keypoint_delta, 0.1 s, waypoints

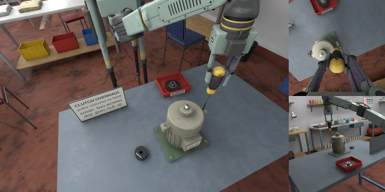R 197 298 335, 1 100 -1, 100 -1 -10, 31. Base. Camera 628, -6 74 67, 100 8 0

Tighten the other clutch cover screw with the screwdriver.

R501503499509500503489500499 B500500500
